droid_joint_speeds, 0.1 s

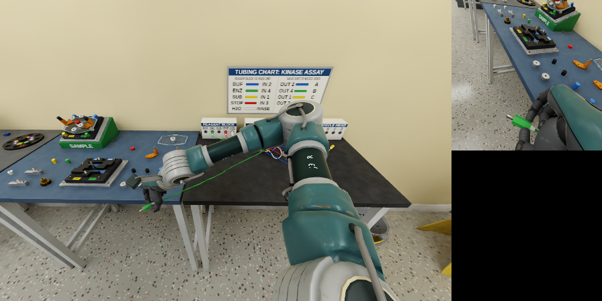R joints 108 59 -121 119 -118 42 -99, 520 -126 78, -6 35 -94, 100 -1 -7, 2, tips 19 34 107, 19 57 107, 6 45 62, -10 44 56, -22 42 51. Torso joints 664. Base. Head -45 36. Camera 115 -66 551, 57 -57 -59, -71 -71 0

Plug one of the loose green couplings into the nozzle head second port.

[-0.01, -0.03, 0.01, 0.00, -0.01, 0.01, 0.04, 1.00, 0.000, 0.000, 0.000, 0.000, 0.000, 0.000, 0.000, 0.000, 0.000, 0.000, 0.000, 0.000, 0.000, 0.000, 0.000, 0.000, 0.000, 0.000, 0.00, 0.00, 0.00]
